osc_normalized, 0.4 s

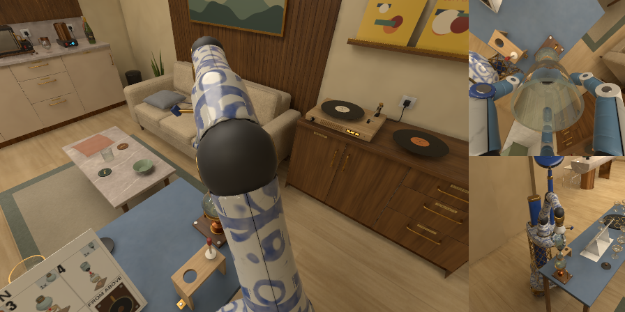R 526 -42 1232, 0 1 -100, 59 -81 -1, 78, tips 0 -47 146, 41 24 146, -40 24 146. Base. Camera 19 116 1621, 71 -32 -62, -41 -91 0

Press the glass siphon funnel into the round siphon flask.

[0.007, 0.005, -0.353, 0.000, 0.006, -0.014, 0.11, 0.000, 0.000, 0.000, -0.004, 0.007, 0.005, 0.000, 0.000, 0.000, 0.000, 0.000, 0.000]
